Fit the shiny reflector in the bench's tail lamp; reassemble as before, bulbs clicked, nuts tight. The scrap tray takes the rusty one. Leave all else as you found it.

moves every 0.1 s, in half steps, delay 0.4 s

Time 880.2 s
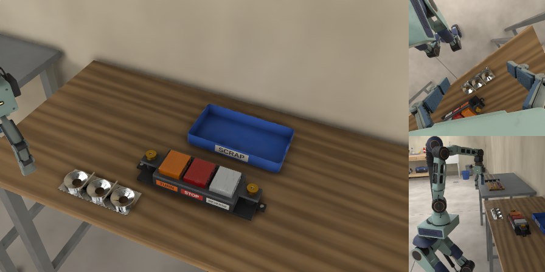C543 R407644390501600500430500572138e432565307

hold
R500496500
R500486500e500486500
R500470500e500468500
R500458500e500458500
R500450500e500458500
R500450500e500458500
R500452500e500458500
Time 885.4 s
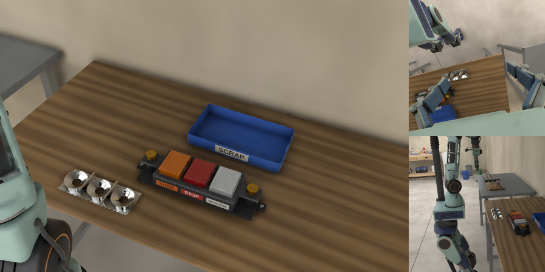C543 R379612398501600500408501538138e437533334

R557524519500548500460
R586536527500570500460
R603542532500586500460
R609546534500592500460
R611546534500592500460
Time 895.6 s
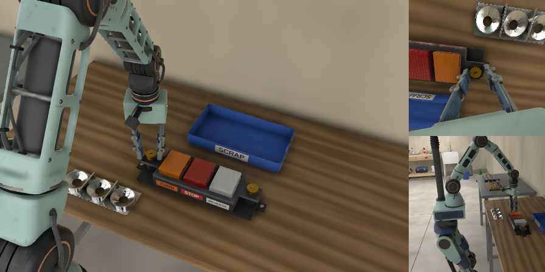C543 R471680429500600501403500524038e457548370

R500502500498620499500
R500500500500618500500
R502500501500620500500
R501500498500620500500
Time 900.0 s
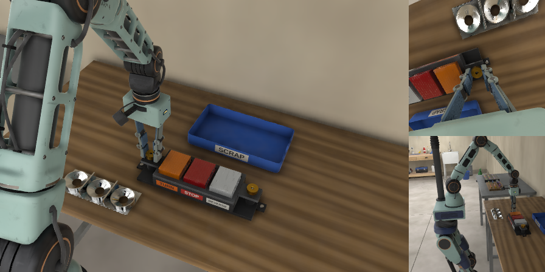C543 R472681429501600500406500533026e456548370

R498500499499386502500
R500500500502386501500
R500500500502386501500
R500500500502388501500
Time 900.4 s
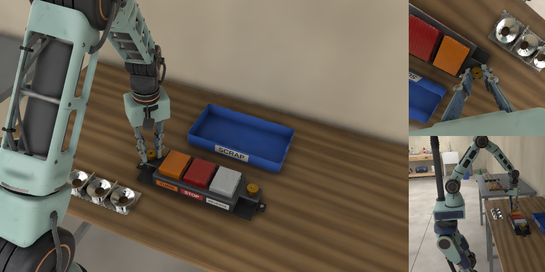C543 R472681429501600500419501441026e465549368

R500500500502384501500
R500500500502384501500
R500500500502384501500
R500500500502386501500
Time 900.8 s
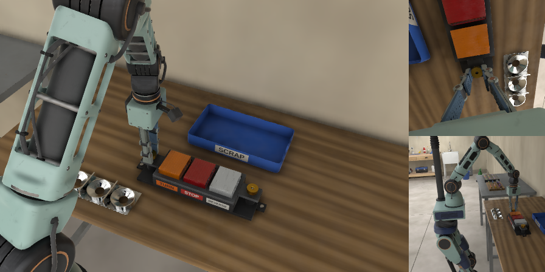C543 R472681429500600500490500400026e472551366

R500498500502384501500
R500498500504402501500
R500498500504432501500
R500498500501464502500
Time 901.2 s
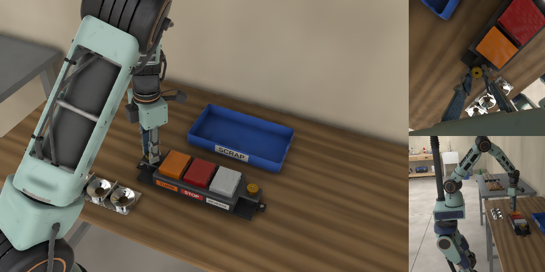C543 R472681429500600499570499429026e481553364

R500498500499484502500
hold
hold
R500498500502502501512
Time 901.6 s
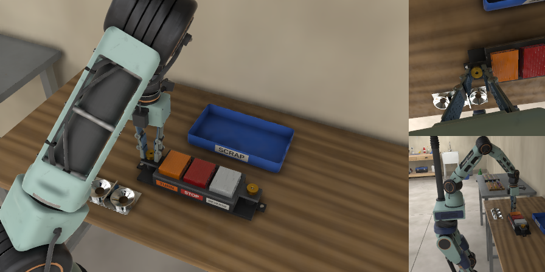C543 R472681429501600500597499474026e486556362

hold
R500500500
hold
R500502500499522502500
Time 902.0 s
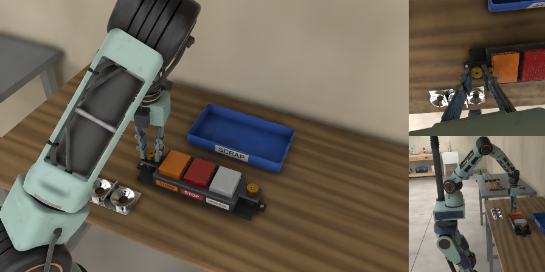C543 R472681429500600500597500476028e486556362

R500500500498568501500
R498500499498606501500
R498500499498618499500
R500500500498620499500
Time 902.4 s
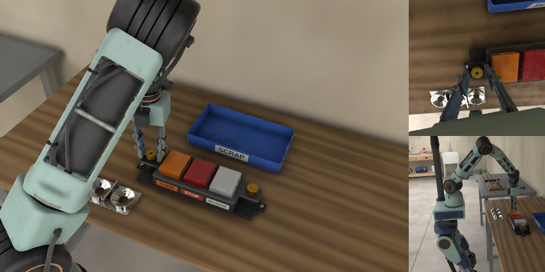C543 R472681429500600500595500470038e486555362

R500500500498618499500
R500500500500618500500
R500500500500618500500
R500500500498620499500
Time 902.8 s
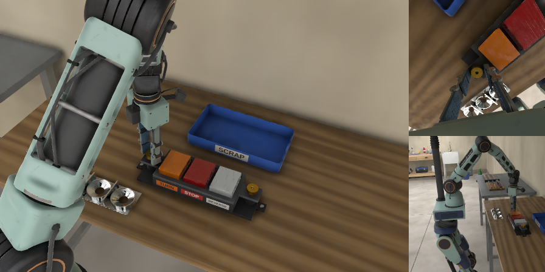C543 R472681429500600500541500409038e477552364

R500500500498620499500
R500500500498620499500
R500500500498618499500
R500500500500618500500
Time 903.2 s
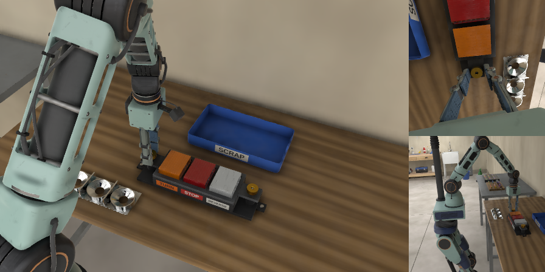C543 R472681429500600500456500410038e469550366

R500500500500620500500
R500498500500620500500
R500500500500620500500
R500500500498620499500
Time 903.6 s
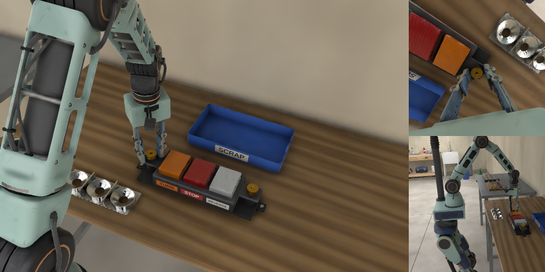C543 R472681429500600500405500468038e463549368

R500500500498618499500
R500500500500618500500
R500500500500620500500
R500500500500620500500
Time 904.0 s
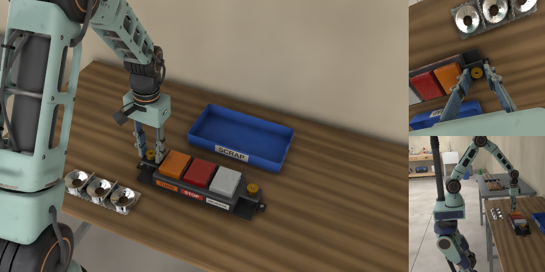C543 R472681429500600500423500563038e454548371

R500500500500618500500
R499500498498620499500
R498500499499620498500
R499500502501620498500
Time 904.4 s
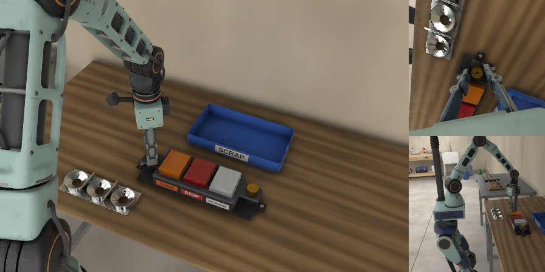C543 R472681429500600500500500600038e447549373

R500500500501618498500
R502500499500618500500
R500500500500620500500
R500500500500612500500
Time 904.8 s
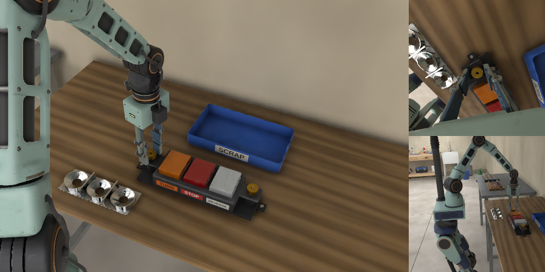C543 R471680429500600500579500562038e438551375

R500500500501600498500
R500500500501570498500
R498500499500534500500
R500500500
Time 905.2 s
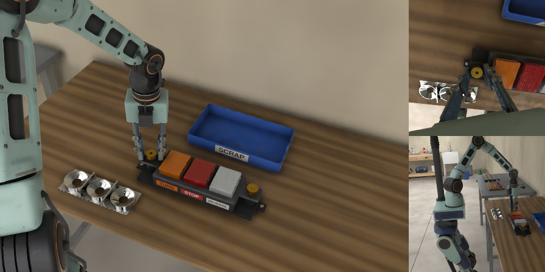C543 R471680429499600500599501489038e432553377

hold
hold
R500500500500498500462
hold
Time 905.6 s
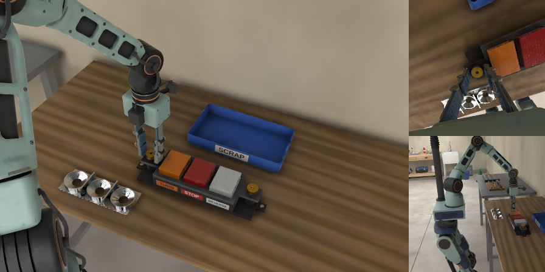C543 R471680429500600501586501449038e427555379

hold
hold
hold
hold
R500500500500478500500
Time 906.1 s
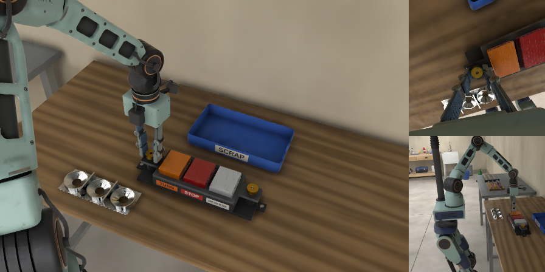C543 R471680429500600500586500449028e427555379

R500500500498434499500
R500500500500400500500
R500500500499388502500
R500500500499386502500
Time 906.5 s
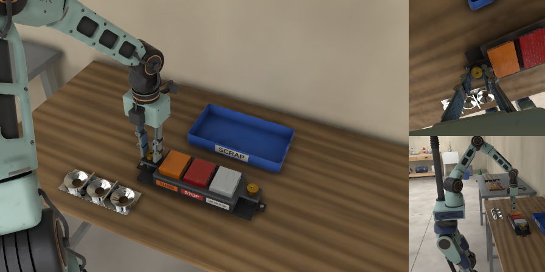C543 R471680429500600500586500450026e427555379

R500500500499384502500
R500500500499386502500
R498500499499386502500
R498500499499386502500
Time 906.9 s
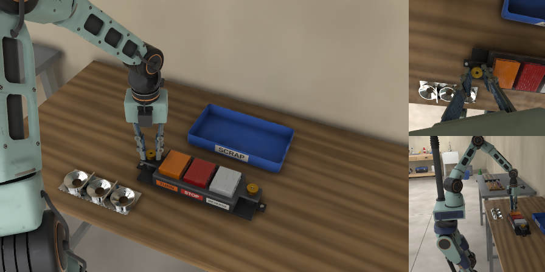C543 R471680429500600500598500522026e435552376

R498500499499386502500
R498500499499386502500
R498500499499386502500
R498500499499384502500
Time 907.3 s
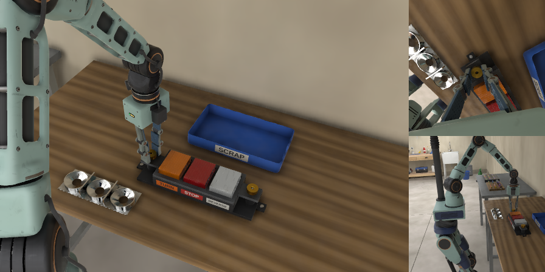C543 R472680429501600500556500583026e441550374

R498500499499386502500
R498500499499384502500
R498500499499384502500
R498500499499386502500
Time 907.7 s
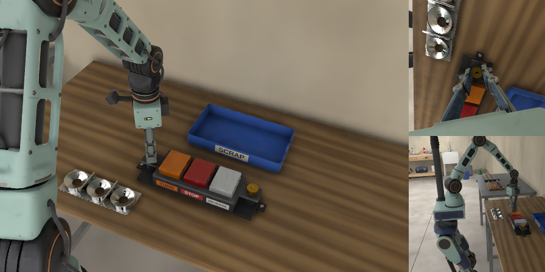C543 R472680429501600500464500593026e450548372

R498500499500388500500
R498500499500388500500
R498500499499384502500
R498500499500386500500
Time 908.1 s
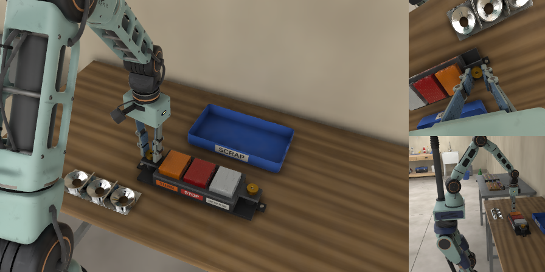C543 R472680429501600500406500533026e457548370

R500500500500386500500
R500500500500384500500
R500500500502386501500
R500500500502384501500
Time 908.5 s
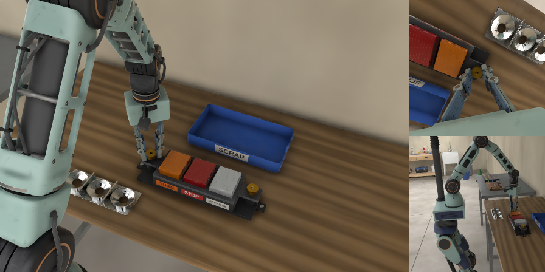C543 R472680429500600500413501451026e464549368

R500500500502386501500
R500500500502386501500
R500500500502384501500
R500500500502386501500
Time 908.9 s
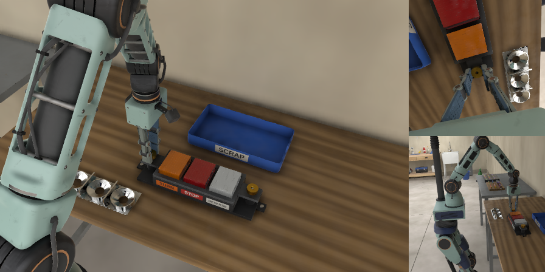C543 R472681429501600500481500402026e472550366

R500500500502386501500
R500498500502402501500
R500498500502434501500
R500498500501464502500
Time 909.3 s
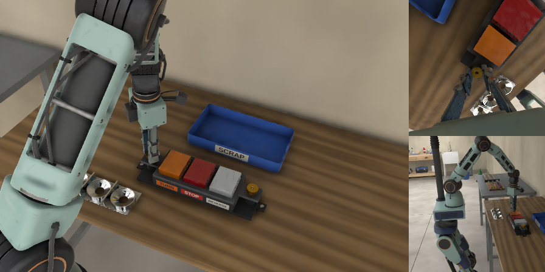C543 R472681429501600500562499422026e480553363

hold
R500498500502496501500
hold
hold
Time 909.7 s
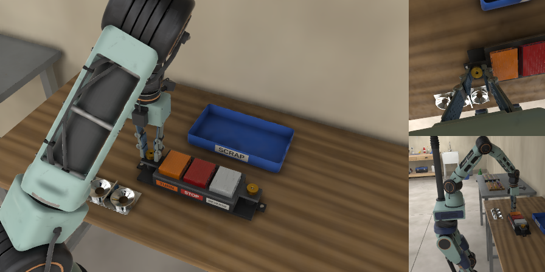C543 R472681429501600500596499472026e486555362

R500498500499500502512
hold
hold
hold
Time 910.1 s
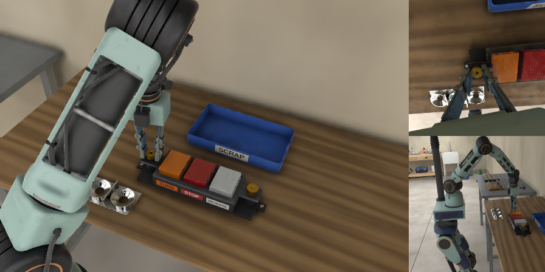C543 R472681429500600500597500476026e486555362

R500502500500524500500
R500502500500570500500
R500500500498606499500
R500500500498616499500
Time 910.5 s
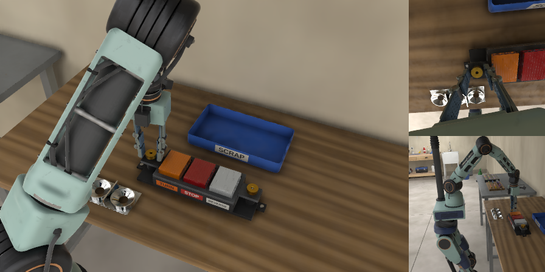C543 R472681429500600500597500476038e486556362

R500500500498618499500
R498500499498618499500
R499500502500620500500
R500500500500618500500
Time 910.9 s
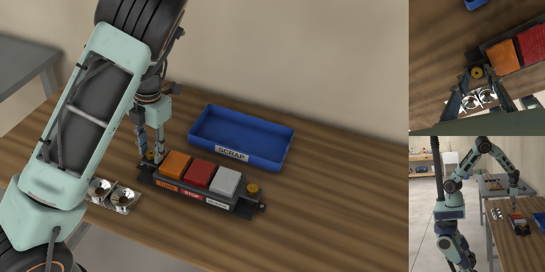C543 R472681429500600500569500427038e479553364

R501500498498620499500
R500500500498620499500
R500500500498618499500
R500500500500620500500
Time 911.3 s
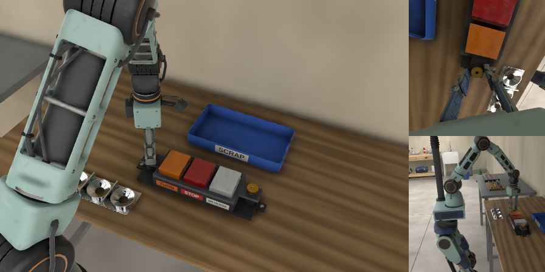C543 R472681429500600501487501401039e471550366

R500500500500620500500
R500500500498618499500
R500500500498620499500
R500500500500620500500
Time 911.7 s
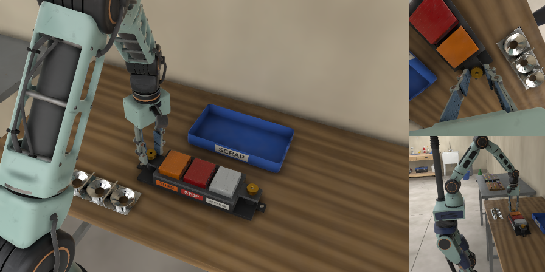C543 R472681429500600500421500438038e465549368

R500500500500618500500
R500500500500620500500
R500502500498620499500
R500500500498622499500
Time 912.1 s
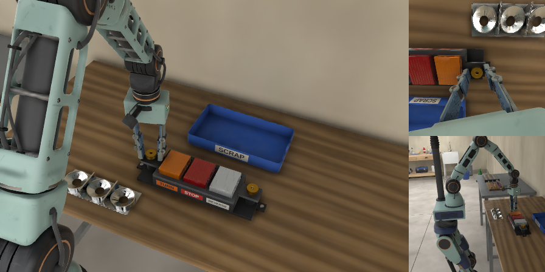C543 R472680429500600500406500533038e455548370

R500500500501620498500
R500500500501620498500
R498500499500620500500
R500500500500618500500
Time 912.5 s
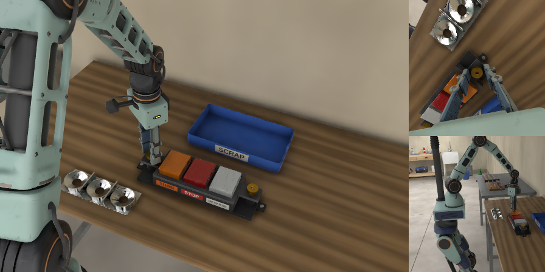C543 R472680429500600500467500594038e448549373

R500500500501620498500
R500500500499622498500
R500500500500618500500
R500500500500620500500
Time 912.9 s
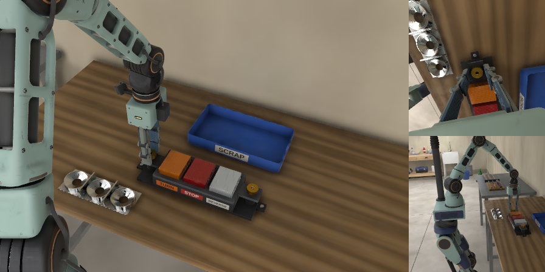C543 R471680429500600500553500585038e441550375

R500500500500614500500
R499500502501600498500
R500500500501570498500
R501500498500534500500
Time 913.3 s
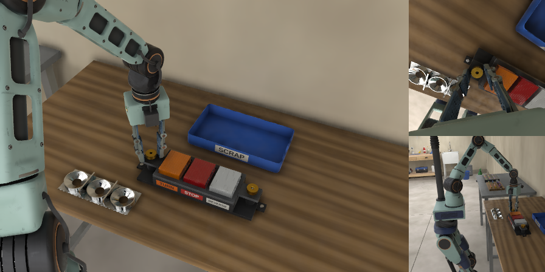C543 R471680429500600500599500512038e432553377

hold
hold
hold
R500500500500498500462
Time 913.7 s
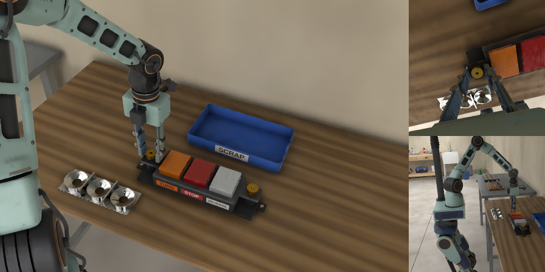C543 R471680429500600500588500453039e427555379

hold
hold
hold
hold
hold
